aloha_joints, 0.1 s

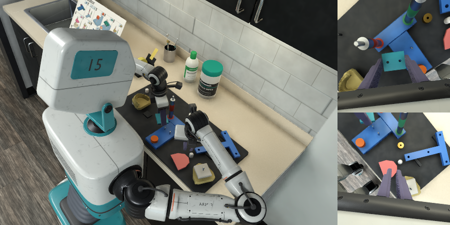R joints 90 47 -71 129 -89 91 37, 383 -116 138, 23 21 -95, 71 -71 1, 14. L joints 93 37 -86 112 -92 89 49, 436 113 80, 13 -5 -99, -44 -90 -1, 62. Torso joints 374. Base. Camera -187 -547 1073, 49 49 -73, 76 -64 9
[1.618, 0.644, -1.502, 1.959, -1.608, 1.561, 0.859, 0.48, 1.566, 0.826, -1.235, 2.260, -1.559, 1.582, 0.647, 0.11, 0.374, 0.000, 0.000, 0.000]

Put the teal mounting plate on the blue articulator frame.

[1.622, 0.594, -1.505, 1.953, -1.624, 1.574, 1.060, 0.44, 1.566, 0.827, -1.235, 2.260, -1.559, 1.581, 0.646, 0.11, 0.374, 0.000, 0.000, 0.000]
